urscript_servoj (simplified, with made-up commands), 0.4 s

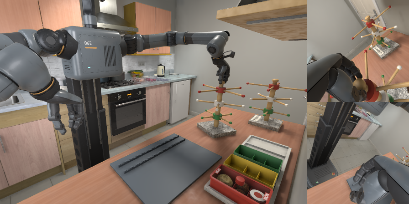R joints 11 83 -22 101 -62 86 79, 388 -299 257, 0 0 -100, -40 91 0, 22, tips 17 28 123, 25 67 125, 6 66 125, -13 40 66. L joints 74 82 -75 77 -117 91 -84, 588 491 322, -1 2 -100, -9 -100 -1, 26, tips 17 -26 123, 25 -67 124, 6 -68 124, -13 -40 66. Torso joints 833. Base. Camera 873 -457 474, -62 72 -30, 76 65 0
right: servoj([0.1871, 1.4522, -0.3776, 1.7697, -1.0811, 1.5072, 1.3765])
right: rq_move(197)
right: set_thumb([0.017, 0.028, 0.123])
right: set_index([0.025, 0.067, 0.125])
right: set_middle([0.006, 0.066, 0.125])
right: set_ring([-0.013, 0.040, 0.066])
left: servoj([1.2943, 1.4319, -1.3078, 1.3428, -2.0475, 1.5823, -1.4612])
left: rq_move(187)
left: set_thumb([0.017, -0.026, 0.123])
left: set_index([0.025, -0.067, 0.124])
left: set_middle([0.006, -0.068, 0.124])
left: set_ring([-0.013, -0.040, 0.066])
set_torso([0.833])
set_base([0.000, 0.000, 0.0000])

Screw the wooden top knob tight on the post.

right: servoj([0.1874, 1.4519, -0.3779, 1.7685, -1.0813, 1.5077, 1.3756])
right: set_thumb([0.017, 0.027, 0.124])
left: servoj([1.1905, 1.6608, -1.2774, 1.5363, -1.9357, 1.1018, -2.0454])
left: rq_move(229)
left: set_thumb([0.019, -0.046, 0.117])
left: set_index([0.024, -0.058, 0.122])
left: set_middle([0.006, -0.057, 0.121])
left: set_ring([-0.013, -0.040, 0.061])
set_base([0.000, 0.000, 0.0002])
